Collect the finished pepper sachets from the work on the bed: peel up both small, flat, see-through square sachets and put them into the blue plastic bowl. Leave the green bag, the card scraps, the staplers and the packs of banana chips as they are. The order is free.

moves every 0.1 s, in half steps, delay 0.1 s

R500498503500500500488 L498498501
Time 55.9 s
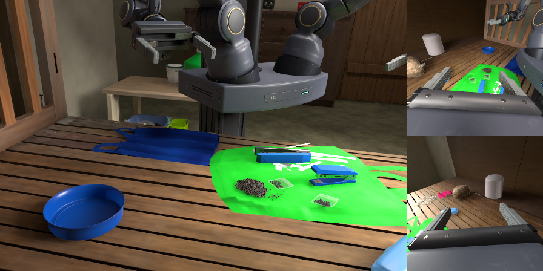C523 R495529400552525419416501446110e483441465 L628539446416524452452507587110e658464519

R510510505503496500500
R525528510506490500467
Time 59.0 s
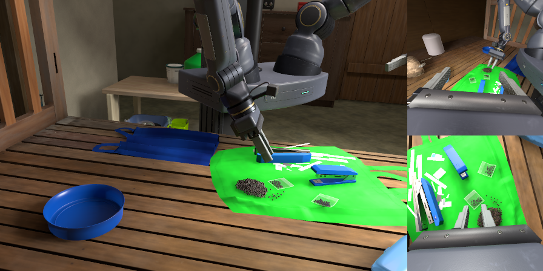C523 R546595432552584487476500403027e498474416 L628539446416524452452507587110e658464519

R521522497500502500500
R544542494
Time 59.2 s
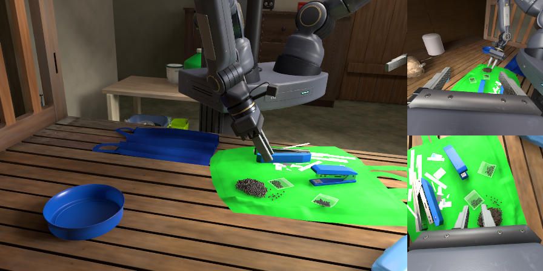C523 R547596432552584487476500403027e498474415 L628539446416524452452507587110e658464519

R553560491
R549566493
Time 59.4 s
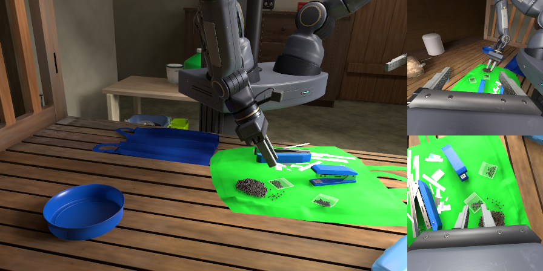C523 R551600432552584487476500403027e504479412 L628539446416524452452507587110e658464519

R527550498
R510528499502500499495e507536489
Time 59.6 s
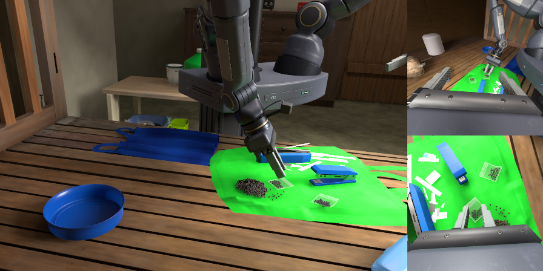C523 R557607431552584487476500403027e512487408 L628539446416524452452507587110e658464519

R500514500e495516494
R498508501e497512497 L498498501
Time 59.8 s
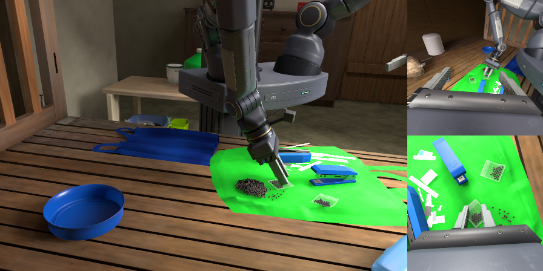C523 R558610431552584487476500403027e513491406 L628539446416524452452507587110e658464519

R500504500498500501505e499508498
R500504500500500500505e499506498
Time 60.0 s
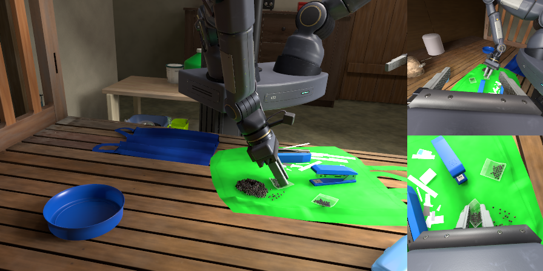C523 R558611431553584487476501403022e513492406 L628539446416524452452507587110e658464519

Re504502499
R498502501501500502505
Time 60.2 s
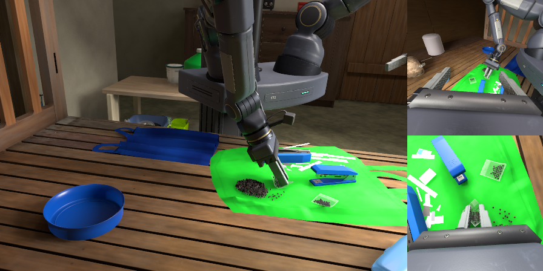C523 R558611431553584487476500403017e512493406 L628539446416524452452507587110e658464519

hold
R498504501500500500496
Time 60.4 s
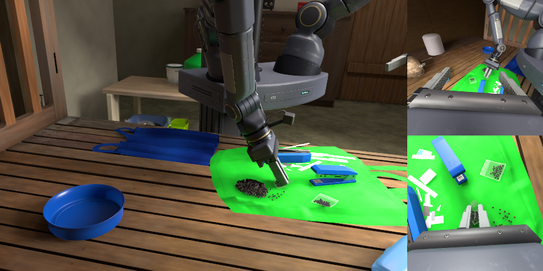C523 R558611431553584487476500403013e513492406 L628539446416524452452507587110e658464519

hold
R498502501500500500497
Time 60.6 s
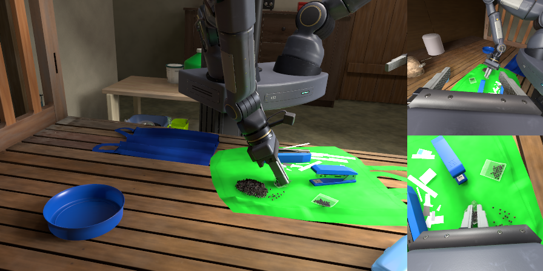C523 R558611431553584487476500403008e513492406 L628539446416524452452507587110e658464519

hold
R498502501
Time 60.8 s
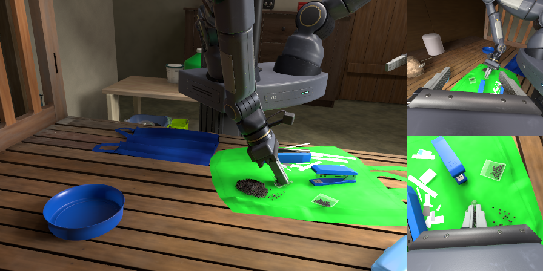C523 R558611431553584487476500403004e513492406 L628539446416524452452507587110e658464519

R498494501
R498482501501500502497
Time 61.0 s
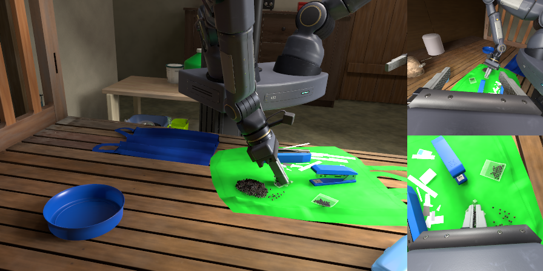C523 R558611431553584487476500403004e513492406 L628539446416524452452507587110e658464519

R497454500e487448519
R493432498e475424532
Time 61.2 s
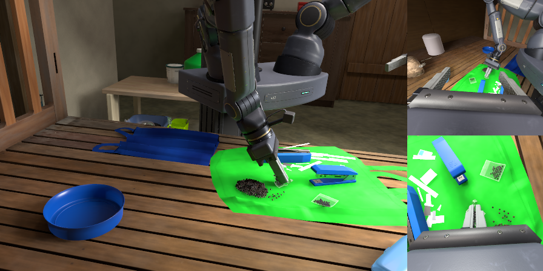C523 R558611431553584487476501403003e513490407 L628539446416524452452507587110e658464519

R489428496500500500505e467418539
R486440496e466432537
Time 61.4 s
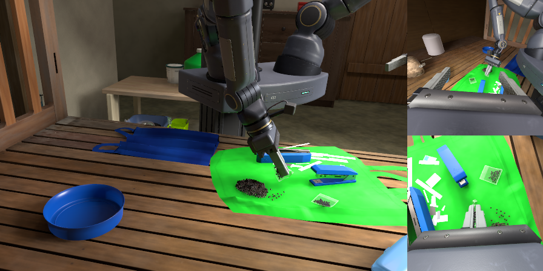C523 R557603430552584487476501403003e510482410 L628539446416524452452507587110e658464519

R490466498e477462522
R497486500e492486509
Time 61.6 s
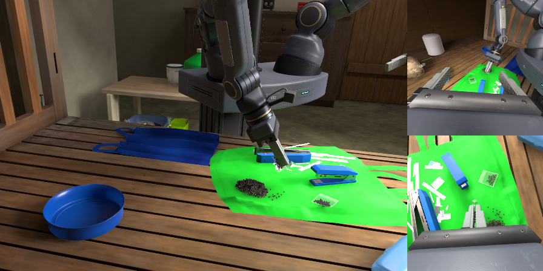C523 R556597430552584488476501403003e507475414 L628539446416524452452507587110e658464519

hold
hold
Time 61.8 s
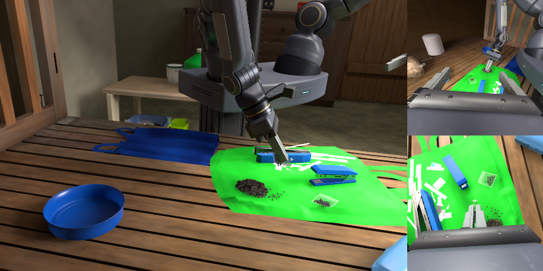C523 R555595430552584488476501403003e506473415 L628539446416524452452507587110e658464519

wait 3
R498500501
hold
R498500501
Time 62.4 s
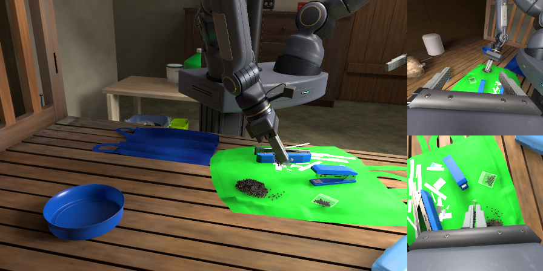C523 R555595430552584488476501403003e506473415 L628539446416524452452507587110e658464519

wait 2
R483492486498508501500
R463484469498518501500
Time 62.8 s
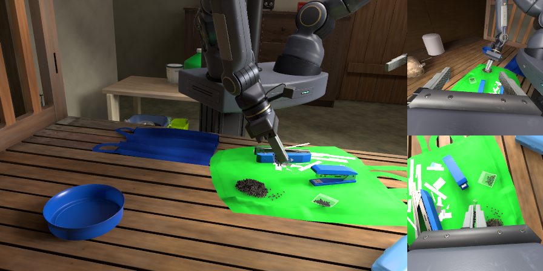C523 R555595430552584488476501403003e506473415 L628539446416524452452507587110e658464519

R440478454498528501500e439468531
R422476448500534503500e430466541
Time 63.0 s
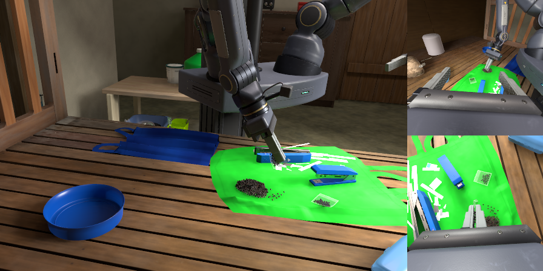C523 R552594426551585484470500405003e502471417 L628539446416524452452507587110e658464519

R411474448498536504500e431464548
R407476453497536503500
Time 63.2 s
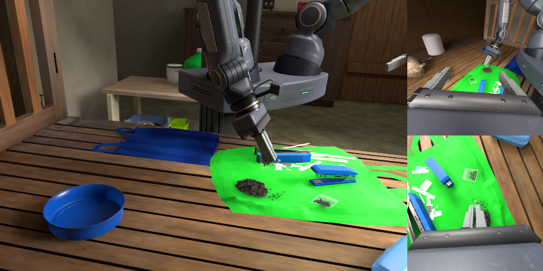C523 R544591421548585478458500409003e495467421 L628539446416524452452507587110e658464519

R404480458497536503500
R401482461498536501500
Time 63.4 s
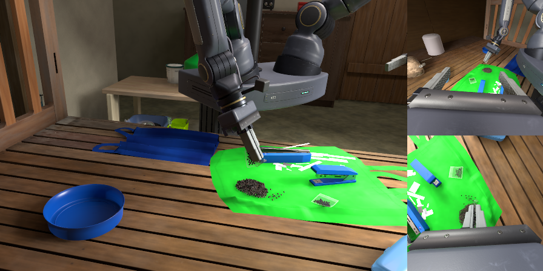C523 R534589416544585471447499415003e488463426 L628539446416524452452507587110e658464519

R399484462498538501500
R399486465498536501500e457484545
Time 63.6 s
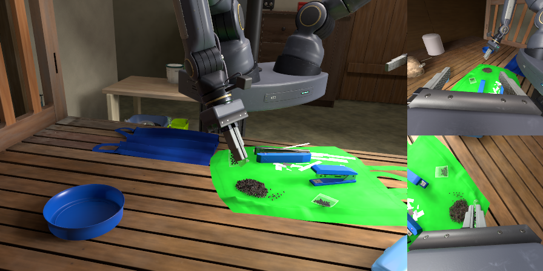C523 R526587413540585467439498421003e482461432 L628539446416524452452507587110e658464519

R399488465498536501500e460488542
R399492468498536501500e466492537
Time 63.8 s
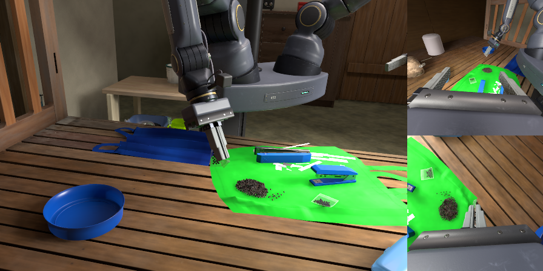C523 R515586409535585461428497430003e477459437 L628539446416524452452507587110e658464519

R396494471497536500500
R397494472497536500500
